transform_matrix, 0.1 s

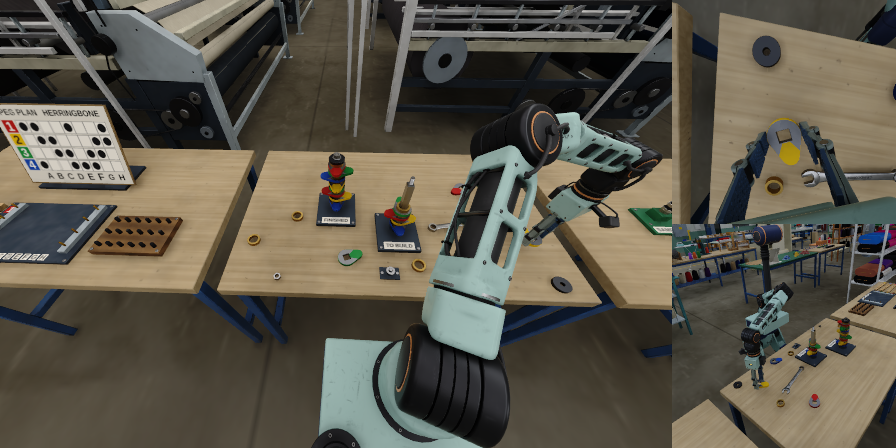R 432 -452 918, 0 0 -100, -45 89 0, 55. Base. Camera -4 139 1488, 62 3 -78, 5 -100 0
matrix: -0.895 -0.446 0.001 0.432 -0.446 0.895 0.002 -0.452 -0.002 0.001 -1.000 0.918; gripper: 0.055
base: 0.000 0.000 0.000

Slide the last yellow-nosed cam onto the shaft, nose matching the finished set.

matrix: -0.737 -0.676 0.001 0.439 -0.676 0.737 0.002 -0.414 -0.002 0.001 -1.000 0.942; gripper: 0.051
